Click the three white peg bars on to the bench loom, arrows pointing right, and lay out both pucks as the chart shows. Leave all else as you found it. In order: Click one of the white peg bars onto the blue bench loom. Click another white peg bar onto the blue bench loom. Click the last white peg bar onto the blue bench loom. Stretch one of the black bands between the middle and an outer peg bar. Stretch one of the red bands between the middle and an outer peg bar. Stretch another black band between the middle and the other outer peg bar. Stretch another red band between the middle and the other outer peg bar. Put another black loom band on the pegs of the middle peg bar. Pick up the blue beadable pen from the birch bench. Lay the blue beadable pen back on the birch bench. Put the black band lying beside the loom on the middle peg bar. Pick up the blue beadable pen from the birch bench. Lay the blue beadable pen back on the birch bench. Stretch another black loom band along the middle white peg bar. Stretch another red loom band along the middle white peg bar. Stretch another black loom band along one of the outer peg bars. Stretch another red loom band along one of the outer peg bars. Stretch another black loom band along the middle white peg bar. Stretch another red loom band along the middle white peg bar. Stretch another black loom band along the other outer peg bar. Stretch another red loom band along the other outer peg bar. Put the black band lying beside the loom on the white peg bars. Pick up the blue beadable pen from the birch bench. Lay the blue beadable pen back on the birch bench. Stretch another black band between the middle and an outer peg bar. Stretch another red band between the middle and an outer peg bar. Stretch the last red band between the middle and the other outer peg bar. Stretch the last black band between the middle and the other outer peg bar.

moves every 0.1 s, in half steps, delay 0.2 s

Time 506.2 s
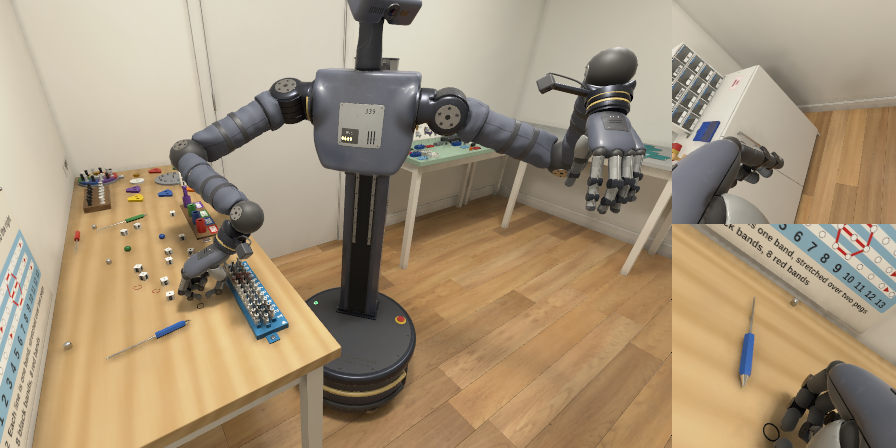C528 R429629398494600497407493464000t517536606i518558608m506544574r490540566l479539559e403567468 L614553387500600500525500597096t515512623i521394624m504394625r487393622l472396602e653558459

R498500502500486500500
R498500502500478500500
R496500503500472500500
R499500504500468500500
R499500504500466500500
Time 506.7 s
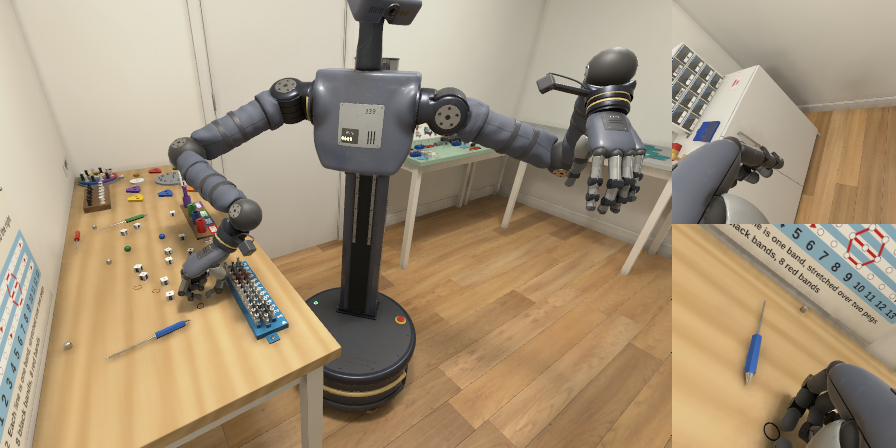C528 R428629398494600496413493451000t517536606i518558608m506544574r490540566l479539559e401565471 L614553387500600500525500597096t515512623i521394624m504394625r487393622l472396602e653558459

R499500504500466500500e478480526
R496500503500468500500
R498498502500476500500
R498500502500484500500
hold
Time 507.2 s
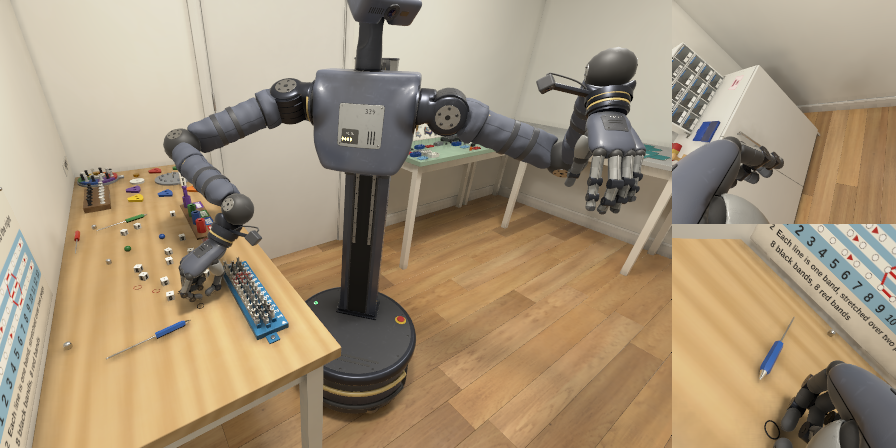C528 R428629399495600495430493429000t517536606i518558608m506544574r490540566l479539559e396561477 L614553387500600500525500597096t515512623i521394624m504394625r487393622l472396602e653558459

R498500500500496500500
R500500500
hold
hold
R500504500
R500510498500502498500
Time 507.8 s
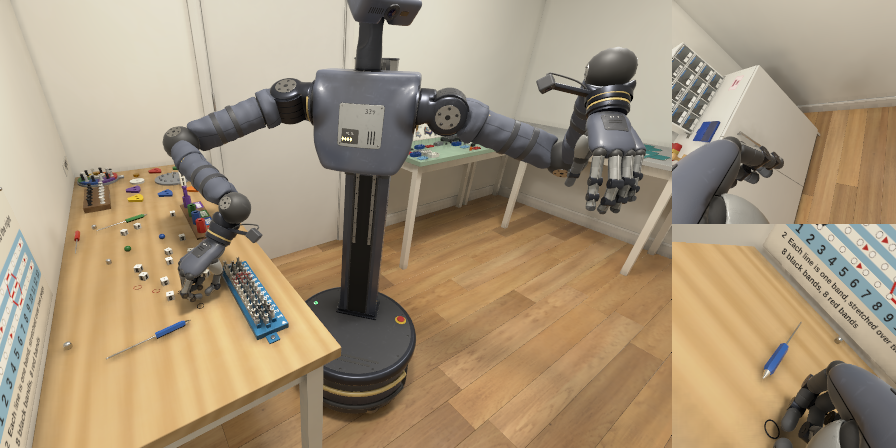C528 R428629399495600495434493426000t517536606i518558608m506544574r490540566l479539559e395561479 L614553387500600500525500597096t515512623i521394624m504394625r487393622l472396602e653558459

R500516498
R500518498
R500516498
R500512498
R500510500
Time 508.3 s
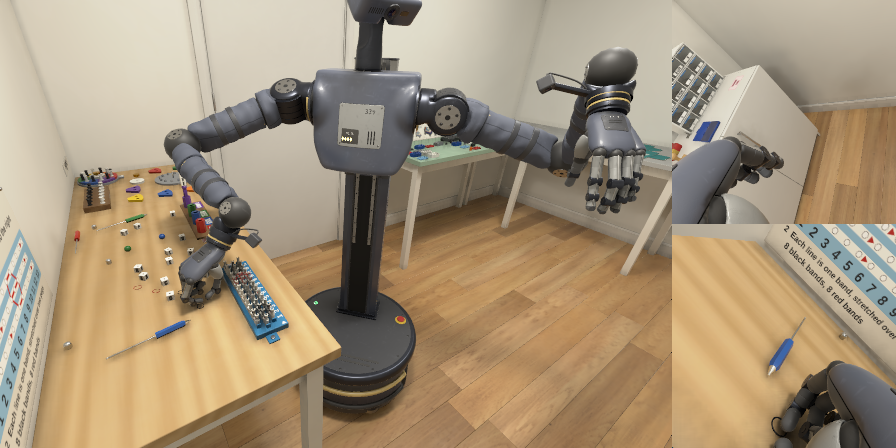C528 R428633398496600495433493426000t517536606i518558608m506544574r490540566l479539559e396562478 L614553387500600500525500597096t515512623i521394624m504394625r487393622l472396602e653558459

R500508500
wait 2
Rt501500501
Rt501499501
Rt501502500i501497499m500500498r500500499l500501499
R500502500t501502499m500500497r500500497l501500497
Rm500500497l501500497
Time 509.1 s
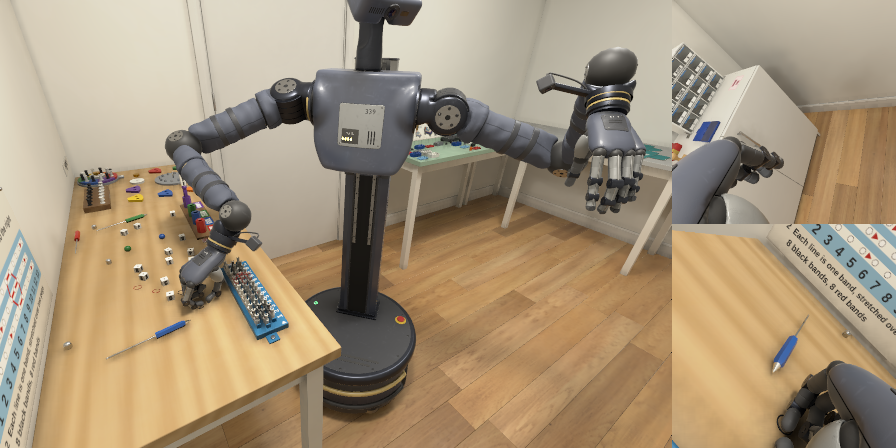C528 R428634398496600495433493426000t517536606i518558608m506544574r490540566l479539559e396563478 L614553387500600500525500597096t515512623i521394624m504394625r487393622l472396602e653558459

R500500500t500502499i500498499m500500497r500500497l501500497
Rm500500497r500500497l500500498
Rt500502500m500500497l500500498
Ri500499500m500500497r500500497l500501498
Rt500500502i500499502m500500505r499500505l500500505
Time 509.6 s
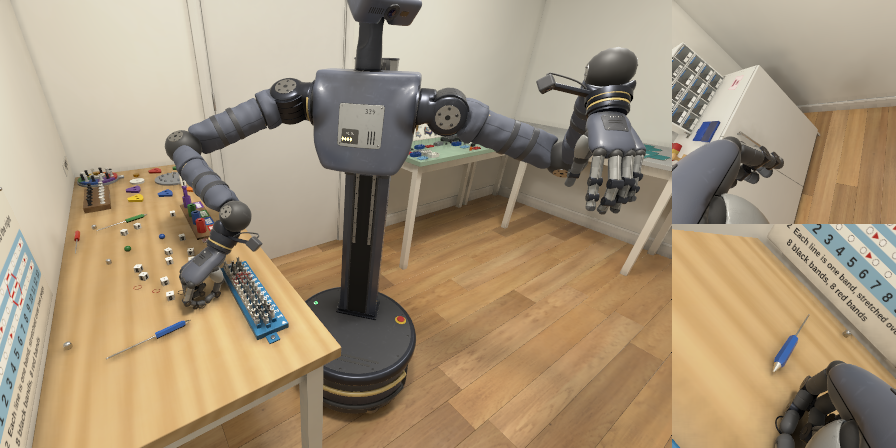C528 R428635398496600495433493426000t518539604i519554606m506544569r491540561l479539555e396563478 L614553387500600500525500597096t515512623i521394624m504394625r487393622l472396602e653558459

Rt500502502i500497502
Rt500503501i500497501
Rt500504500i501496499m500500502
Rt500505500i501495499
hold
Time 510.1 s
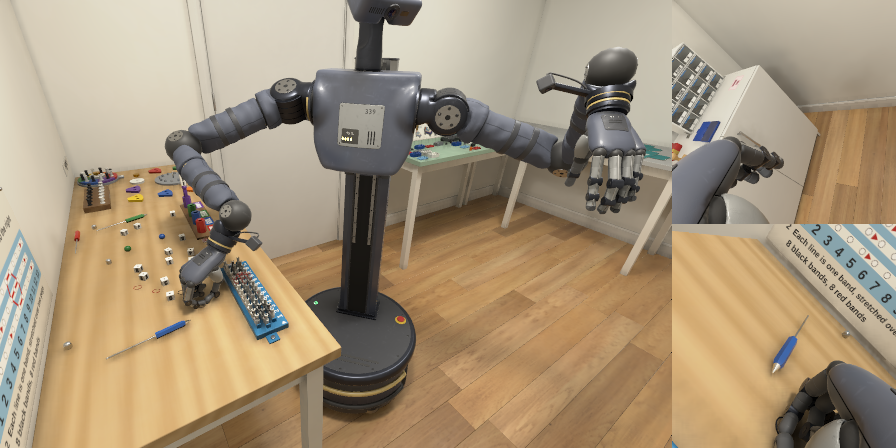C528 R428634398496600494433493426000t518541607i519552608m506543574r490540566l479539560e396563478 L614553387500600500525500597096t515512623i521394624m504394625r487393622l472396602e653558459

Ri500495498
R500502500t500501498i500498498
R500498500t501504497i501495497m500500499r500500499l500500499
R500490502i501495497m500500497r500500497l501500497
R500480500
R502470500m500500497r500500497l501500497
R502460500i501496498m500500497r500500497l500500498e494480499
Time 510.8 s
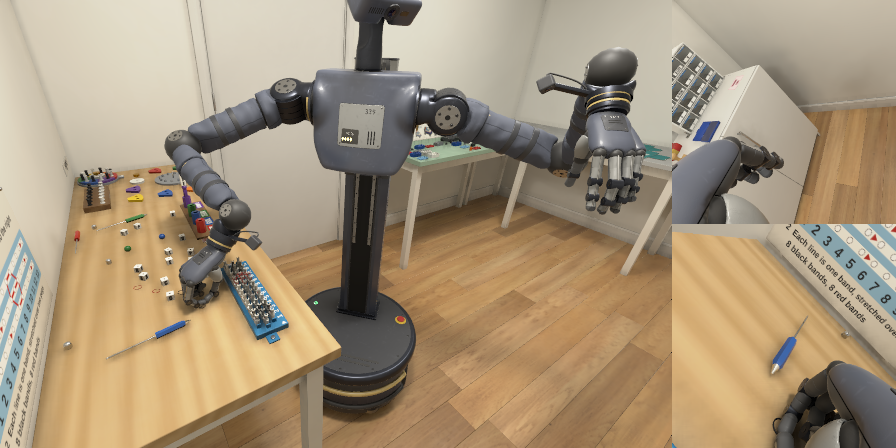C528 R428633398496600495433493426000t517541607i519552608m506543573r490540565l479539559e396563478 L613553387500600500525500597096t515512623i521394624m504394625r487393622l472396602e653558459

R504454497m500500497l500501498e493476495
R508452497m500500497r500501498
R508458497t500504498i500497498
R508466497m500501500r500501500
R504482497t500503498m500500501
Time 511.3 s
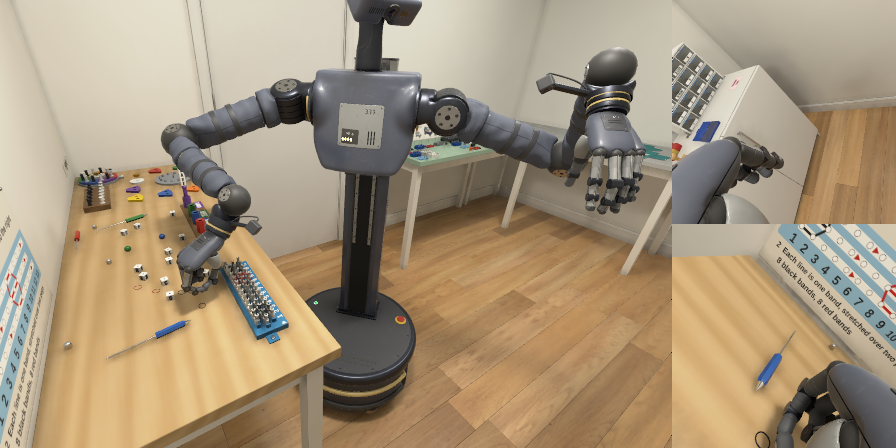C528 R429622398496600494433493426000t518541607i520552608m507544568r490540560l479540555e394557478 L614553387500600500525500597096t515512623i521394624m504394625r487393622l472396602e653558459

Ri501497498
R500500500
Ri501498498
R500500500t501502498
R497502496500496500500t500500499i500500499m500500501r500500501l500500501
R496506491500490500500t500496500i499504500m500500504r500499503l500500502
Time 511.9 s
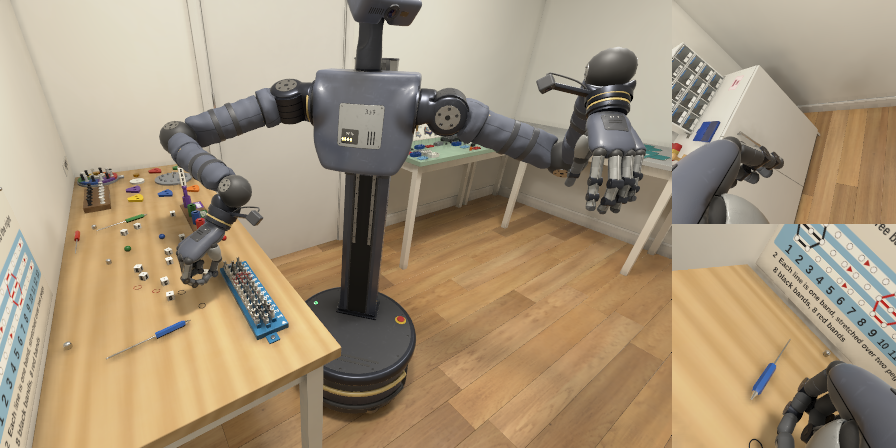C528 R430618397496600495433493426000t517541607i520552608m507544568r490541561l479540555e394557477 L614553387500600500525500597096t515512623i521394624m504394625r487393622l472396602e653558459

R491510483500484500500t500494500i499507500m500500506r500499505
R488512478500478500500l500500502
R485512476500476500500l500500502
R485514476500474500500
R485514476498474500500i500499500
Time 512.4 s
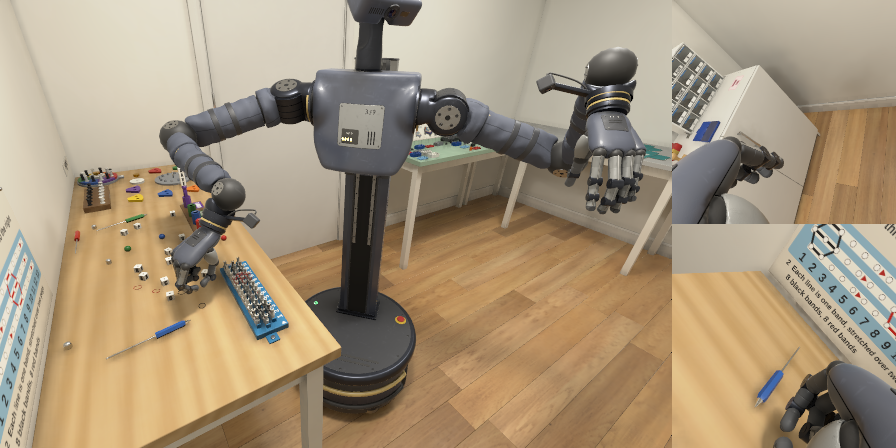C528 R428621393497600494443494418001t517536606i519559608m507543574r490540565l478540557e394556479 L614553387500600500525500597096t515512623i521394624m504394625r487393622l472396602e653558459

R485514476498474500500l501500501
R485514476500474500500t500501500
R487514474500476500500l500499501
R487516476500476500500l500499501e501492494
R489520482500478500500
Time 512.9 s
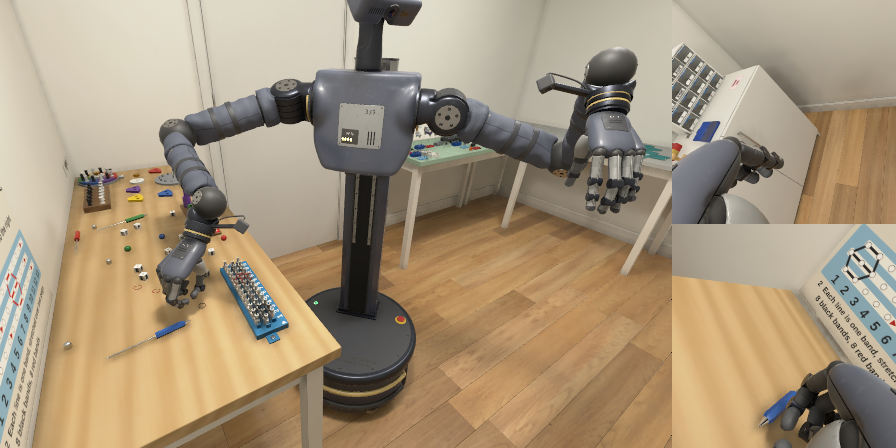C528 R425624387497600494462493408001t517535606i519558608m507543574r490540566l479540559e393556480 L614553387500600500525500597096t515512623i521394624m504394625r487393622l472396602e653558459

R492520489498484498500
R497518496500492498500
R498510500500496500500
hold
hold
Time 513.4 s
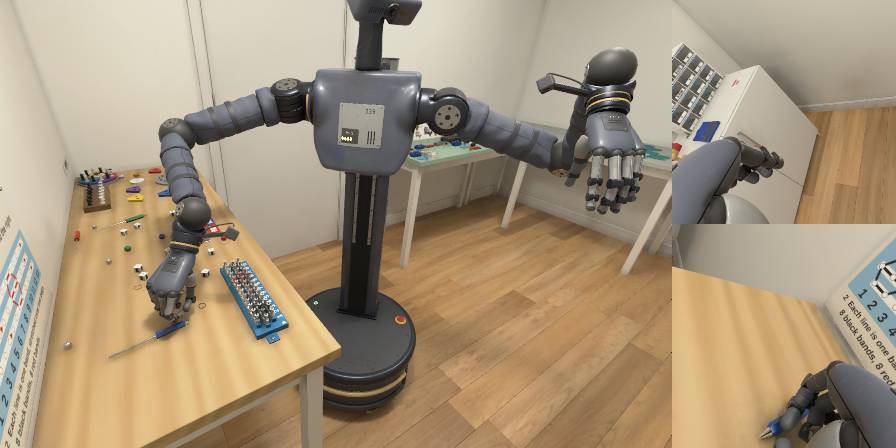C528 R422629383499600494478494403000t517536606i519558608m507543574r490540566l479539560e393555478 L613553387500600500525500597096t515512623i521394624m504394625r487393622l472396602e653558459

R500500500
hold
R503498508
R508496519
R512492534
R516492544
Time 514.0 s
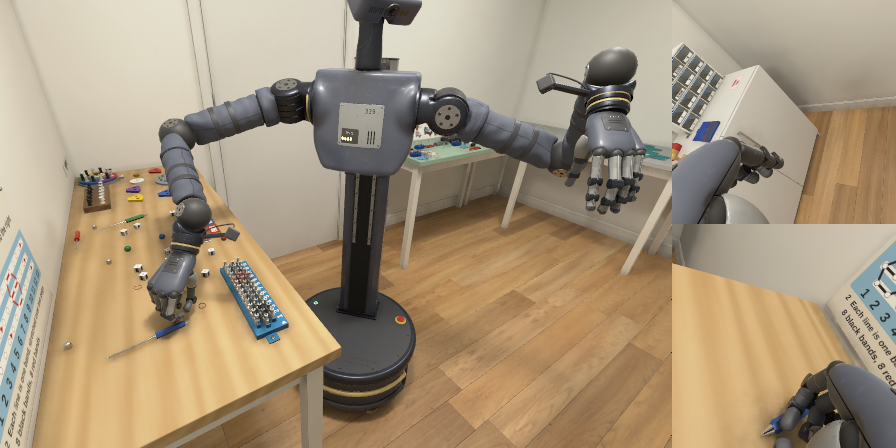C528 R423629385499600493479493403000t517536606i519558608m507543574r490540566l479539560e393555480 L614553387500600500525500597096t515512623i521394624m504394625r487393622l472396602e653558459

R515494550
R516500552
R514506544
R510510531
R505508515
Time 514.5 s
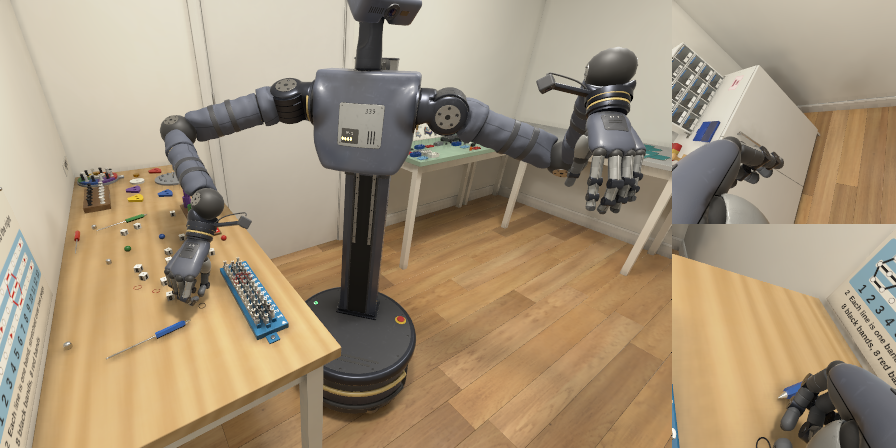C528 R427628396499600493479493403000t517536606i519558608m507543574r490540566l479539560e390555487 L614553387500600500525500597096t515512623i521394624m504394625r487393622l472396602e653558459

hold
hold
R500504498
R500510498
R500516498
R500518498e502502491
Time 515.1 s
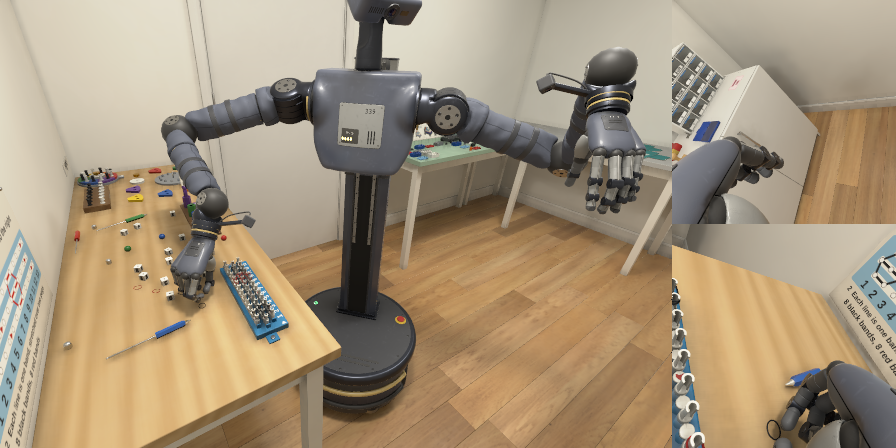C528 R427630399499600493479493403000t517536606i519558608m507543574r490540566l479539560e390555489 L614553387500600500525500597096t515512623i521394624m504394625r487393622l472396602e653558459

R498518498
R500514500
R500510500
R500506500
hold
